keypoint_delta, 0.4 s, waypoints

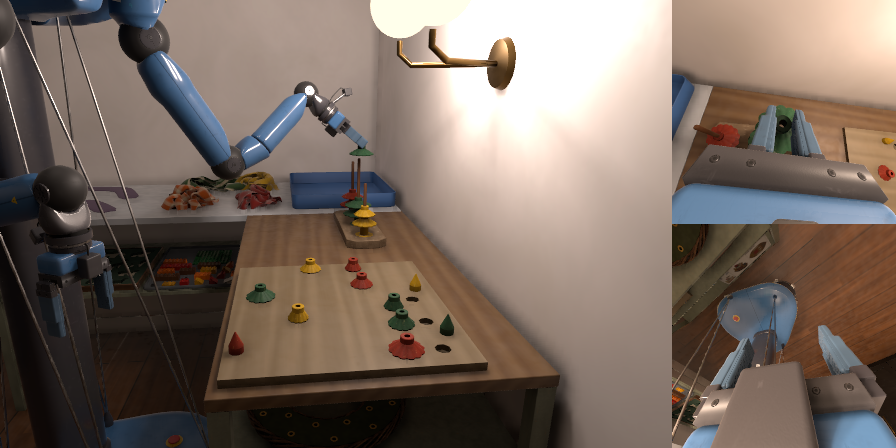R -439 386 721, 0 100 0, -31 0 -95, 94. L 81 173 1453, 76 64 5, 7 0 -100, 24. Base. Camera 1276, 0 29 96, 100 -1 0

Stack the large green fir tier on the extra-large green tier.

R500500500 L496507526497501532499501483 B500500500
